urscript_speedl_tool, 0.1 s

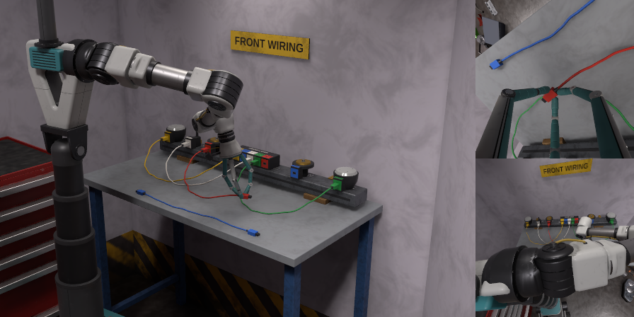R 13 818 2004, 25 96 -10, 12 7 99, 15, tips 0 -18 199, 9 7 197, -11 7 198. Base. Camera 885, 0 32 95, 100 0 0

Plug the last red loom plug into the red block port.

speedl(in_tool([-0.031, 0.110, -0.058, -0.16, -0.12, -0.73]), a=5)
rq_move(254)
set_thumb([0.000, 0.002, -0.014])
set_index([0.020, -0.013, 0.002])
set_middle([0.000, 0.000, 0.000])
set_base([0.000, 0.000, 0.00])
